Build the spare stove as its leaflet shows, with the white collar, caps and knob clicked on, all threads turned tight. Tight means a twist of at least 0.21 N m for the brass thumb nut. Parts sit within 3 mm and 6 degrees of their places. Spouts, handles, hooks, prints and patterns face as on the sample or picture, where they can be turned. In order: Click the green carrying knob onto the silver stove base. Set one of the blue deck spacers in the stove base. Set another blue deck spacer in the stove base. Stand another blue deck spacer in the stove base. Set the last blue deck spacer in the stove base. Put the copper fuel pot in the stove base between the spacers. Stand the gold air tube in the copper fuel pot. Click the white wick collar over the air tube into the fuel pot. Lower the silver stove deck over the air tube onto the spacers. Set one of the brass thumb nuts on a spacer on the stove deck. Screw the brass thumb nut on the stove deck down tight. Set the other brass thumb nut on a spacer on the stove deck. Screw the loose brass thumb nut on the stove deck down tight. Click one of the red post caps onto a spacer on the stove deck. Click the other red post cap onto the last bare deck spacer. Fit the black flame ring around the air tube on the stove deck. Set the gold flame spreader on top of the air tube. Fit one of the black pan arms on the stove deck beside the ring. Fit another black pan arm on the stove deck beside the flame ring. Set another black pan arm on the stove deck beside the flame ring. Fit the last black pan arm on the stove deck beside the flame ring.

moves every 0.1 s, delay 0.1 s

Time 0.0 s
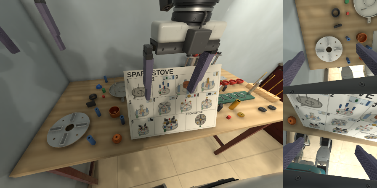C542 R522546302500600500598500522128e595492290 L414524333500600500598500522128e419486265 E487542

hold
R500498500 L500498500
R500492500e500492500 L500492500e500492500
R500485500e500484500 L500485500e499483499
R500479499e500479500 L500479500e500479500
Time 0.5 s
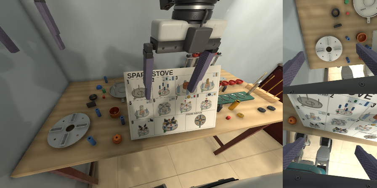C542 R522545302500600500598500522128e595492290 L414524333500600500598500522128e419486265 E487542

R500475500e499478500 L500475500e504481503
R500475500e499478500 L500475500e504482504
R500478500e500479500 L500477500e503481502
R500480500e500480500 L500480500e501480501
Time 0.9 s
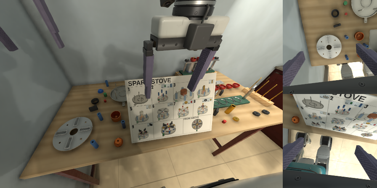C542 R522544302500600500598500522128e594491290 L414522333500600500598500522128e420487266 E487542

R500481500e500480500 L500481500e499480500
R500481500e500480500 L500481500e499480500
R500481500e500480500 L500481500e500480500
R500481500e500481500 L500481500e500480500
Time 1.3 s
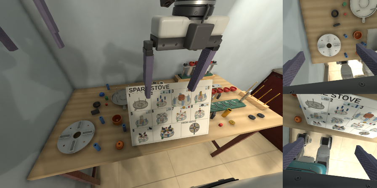C542 R522544302500600500598500522128e594491290 L414522333500600500598500522128e420487266 E487542

R500481500e500481500 L500481500e499480500
R500485500e501482501 L500485500e496479497
R500492500e501487501 L500492500e494482496
hold
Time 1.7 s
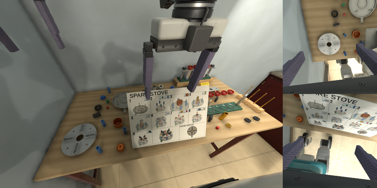C542 R522546302500600500598500522128e595492290 L414524333500600500598500522128e419486265 E487542

hold
hold
L500499500
L500499500
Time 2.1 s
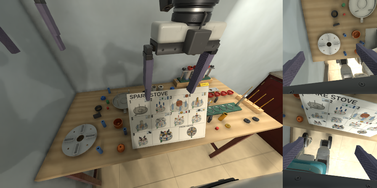C542 R522546302500600500598500522128e595492290 L414524333500600500598500522128e419486264 E487542

E493504
E475515
E457527
E453529
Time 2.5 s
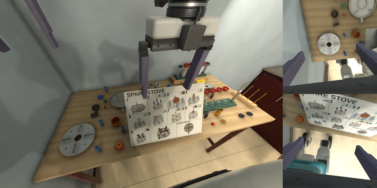C545 R515545304500600500595500530128e589491298 L405523326500600500595500530128e416485258 E482545

hold
hold
hold
hold
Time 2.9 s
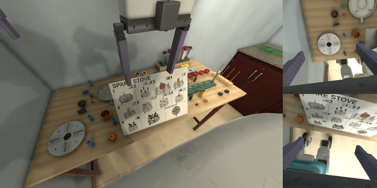C548 R507543306500600500591500541128e581489309 L395521316500600500591500541128e413484250 E476549

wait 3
B500500499
B500500495
B500500489
B500500481
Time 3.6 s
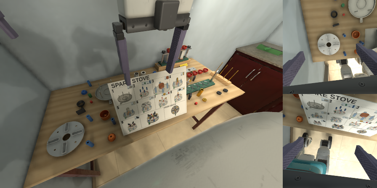C548 R507543306500600500591500541128e581489309 L395521316500600500591500541128e413484250 E476549

B500500474
L501500501 B500500467
R501500500 B500500460
B500500454
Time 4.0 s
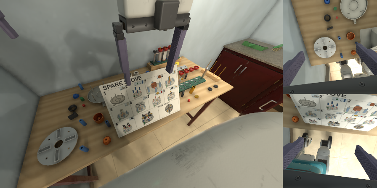C548 R507543306500600500591500541128e581489309 L395521316500600500591500541128e413484250 E476549

B500500448
B500500443
B500500438
L501500501 B500500433
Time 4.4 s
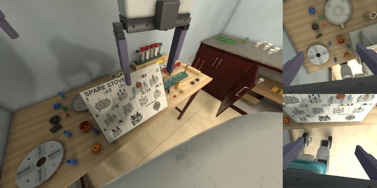C548 R507543306500600500591500541128e581489309 L395521316500600500591500541128e413484250 E476549

R501500500 B500500429
B500500426
B500500423
B500500421
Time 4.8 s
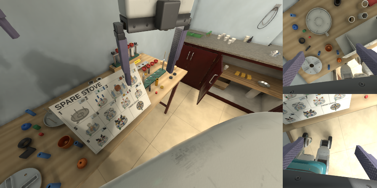C548 R507543306500600500591500541128e581489309 L395521316500600500591500541128e414484250 E476549

B500500420
B500500419
B500500418
L500499500 B500500418
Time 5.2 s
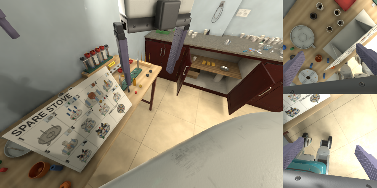C548 R507543306500600500591500541128e581489309 L395521316500600500591500541128e414484250 E476549

B500500419
B500500421
B500500424
B500500427
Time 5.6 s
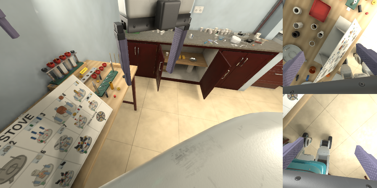C549 R507543306500600500591500541128e581489309 L395521316500600500591500541128e414484250 E476549

B500500430
B500500434
B500500439
B500500444
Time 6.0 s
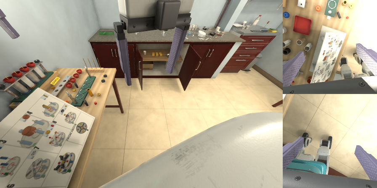C549 R507543306500600500591500541128e581489309 L395521316500600500591500541128e414484250 E476549

L499500499 B500500449
B500500455
R499500500 B500500461
B500500468
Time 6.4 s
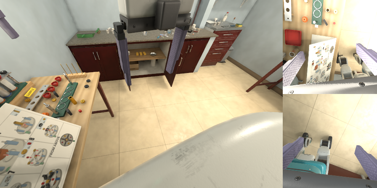C548 R507543306500600500591500541128e581489309 L395521316500600500591500541128e413484250 E476549

B500500475
B500500482
R499499500 L499500499 B500500489
B502500496
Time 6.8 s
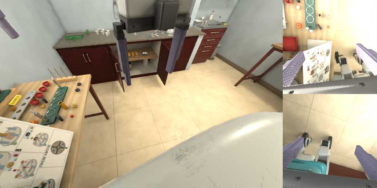C548 R507543307500600500591500541128e580489309 L395521316500600500591500541128e413484250 E476549

B511500500
B526500501
B539500501
B543500501
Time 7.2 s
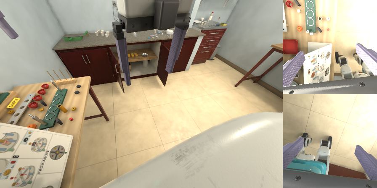C548 R506543307500600500591500541128e580489309 L395521316500600501591500541128e413484250 E476549

B537500500
B521500500
B506500502
R502499496 B499500506
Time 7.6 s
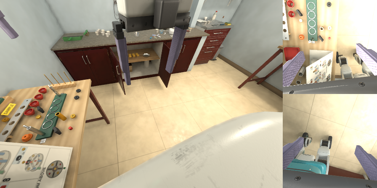C549 R507543306500600500591500541128e581489309 L395521316500600500591500541128e413484249 E476549

B500500513
B503500520
L498502501 B506500527
R499500500 B507500534
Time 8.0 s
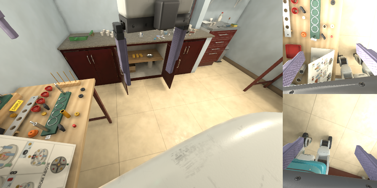C549 R507543306500600500591500541128e580489309 L395521316500600500591500541128e413484249 E476549

L499499499 B508500540
B509501546
B511501552
B512500557
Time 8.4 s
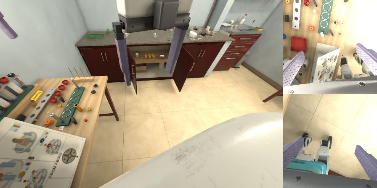C548 R506543306500600500591500541128e580489309 L394521316500600500591500541128e413484249 E476549

R499500500 L499500499 B512500562
B513501566
B514501570
B514501573
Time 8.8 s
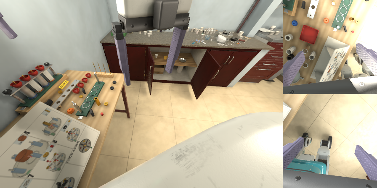C548 R506543306500600500591500541128e580489309 L394521316500600500591500541128e413484249 E476549

B514501576
B515501579
B516501581
R499500500 B516501581
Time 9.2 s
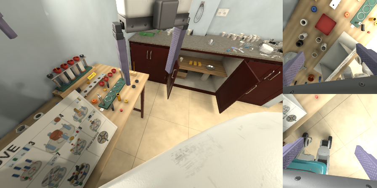C548 R506543306500600500591500541128e580489309 L394521316500600500591500541128e412484249 E476549

B516502582
L500500499 B516502582
B516501582
B516501580
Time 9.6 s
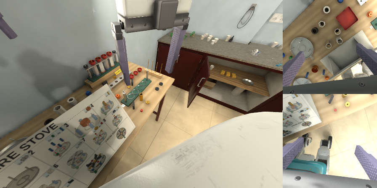C548 R506543306500600500591500541128e580489309 L394521315500600500591500541128e413483249 E476549

B515501578
B515501576
B514501574
B514501570
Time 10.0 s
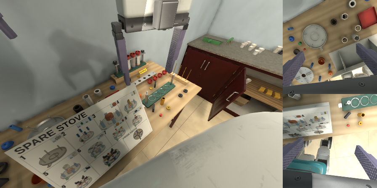C548 R506543306500600500591500541128e580489309 L394521315500600500591500541128e412483249 E476549

B513501566
B512501561
B511500556
R501500500 L501500500 B510500551
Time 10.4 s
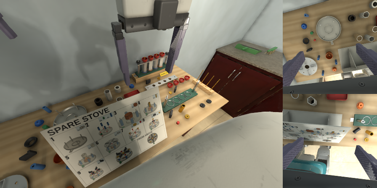C548 R506543306500600500591500541128e580489309 L394521316500600500591500541128e413483249 E476549

B508500546
B507501540
B507500533
B506500526
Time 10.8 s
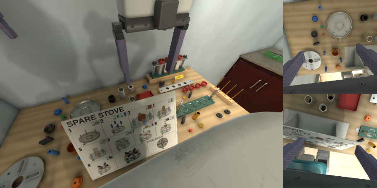C548 R506543307500600500591500541128e580489309 L394521316500600500591500541128e413484249 E476549

L501500501 B504500520
B502500513
R501499499 L501499500 B501500506
hold
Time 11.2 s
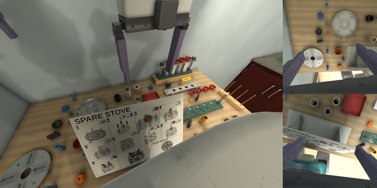C548 R506543307500600500591500541128e580489309 L395521316500600500591500541128e413484249 E476549

hold
hold
hold
L499506500500501500500
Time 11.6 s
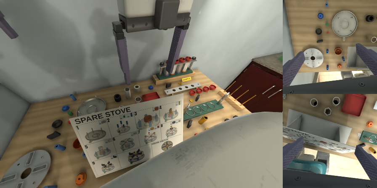C548 R507543306500600500591500541128e580489309 L395521316500600500591500541128e413484250 E476549

L499515502500502500460e488503494
L497527503500503500460e479508492
L496538504500505500460
L495546505500507500500
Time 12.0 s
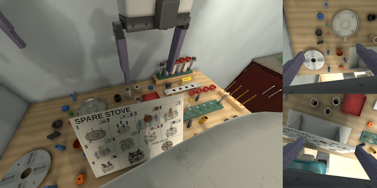C548 R507543306500600500591500541128e581489309 L394532317500600500593500536124e405486246 E476549

L495551505500507500460
L495553506500507500460
L495552506501507499460
L495552505501507499475
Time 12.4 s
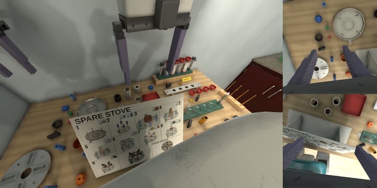C548 R507543306500600500591500541128e581489309 L391556319500600500597500525044e397494245 E476549

L495552505500507500500e485526503
L495552506500507500500e487529505
L494553506500507500500
L495553505500507500500
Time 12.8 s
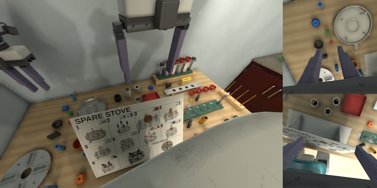C548 R507543306500600500591500541128e581489309 L389579322500600499599500515038e391507247 E476549

L496551505501507500500
L496549504501505500500e497522506
L497549503501504501500e500520509
L498547503500503501500
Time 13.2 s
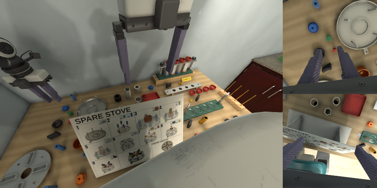C548 R507543306500600500591500541128e581489309 L387602324500600500600500506038e390517251 E476549

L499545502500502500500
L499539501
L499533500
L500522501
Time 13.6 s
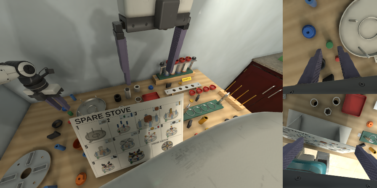C548 R507543306500600500591500541128e581489309 L387619324500600499600500504038e391527253 E476549

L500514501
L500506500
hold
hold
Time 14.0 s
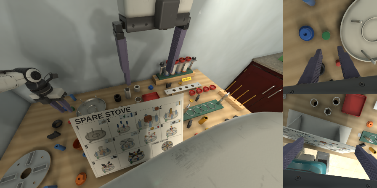C548 R507543306500600500591500541128e580489309 L387623324500600500600500504038e391530254 E476549

hold
L499494500
L500486500e500489499
L500473501e499483496
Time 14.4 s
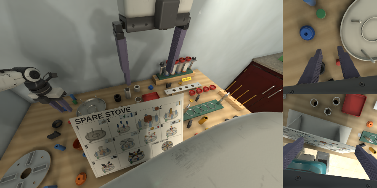C548 R507543306500600500591500541128e581489309 L387620324500600500600500504038e391527254 E476549

L500463503501499500500e498480494
L499458509502495500500e502480498
L498461517503490500493e508484504
L498480525505487501500
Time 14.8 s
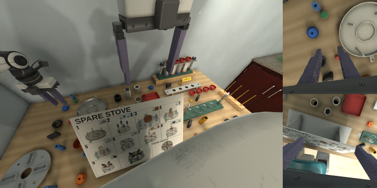C548 R507543306500600500591500541128e580489309 L386603328500600503599500512038e392519253 E476549

L497504528506486501500
L497526522505489501500
L498538514503493501500
L499539507502496501500
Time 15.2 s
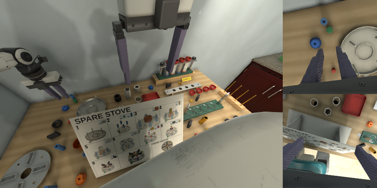C548 R507543306500600500591500541128e580489309 L385611338497600509596500529031e397527259 E476549

L499533503
L499522501
L500513500
L500506500
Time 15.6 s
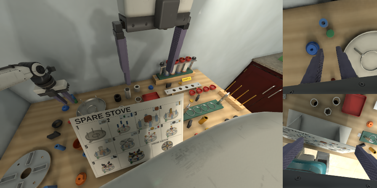C548 R507543306500600500591500541128e580489309 L385622338497599510595500530031e398533260 E476549

hold
hold
Re501500500 L501494500e500493500
L500485500e499488499
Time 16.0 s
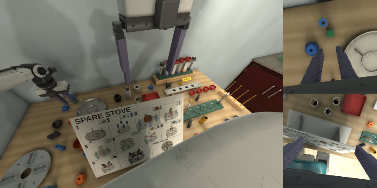C548 R507543306500600500591500541128e581489309 L385622338497599510595500530031e398532260 E476549

L500472501e497484496
L499463502501498500500e497477495
L498459508504494501500
L498463513507490502500
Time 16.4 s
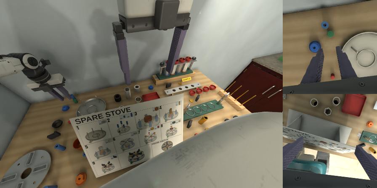C548 R507543306500600500591500541128e580489309 L385607340495599513594500534031e397523259 E476549

L498480517509488504500
L497501519509487504500
L497523516507489504500e502516505
L497538512505492503500e503524506
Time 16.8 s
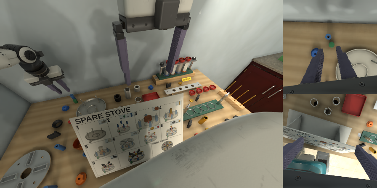C548 R507543306500600500591500541128e580489309 L384606347486596524586500550031e397523259 E476549

L498540506504496502500e502522505
L499533502502499501500e503517504
L501523500
L501513501
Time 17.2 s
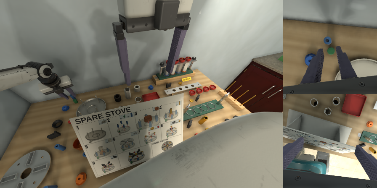C548 R507543306500600500591500541128e581489309 L383621349484595526584500553031e399531261 E476549

L500506500
hold
hold
hold
L500504500
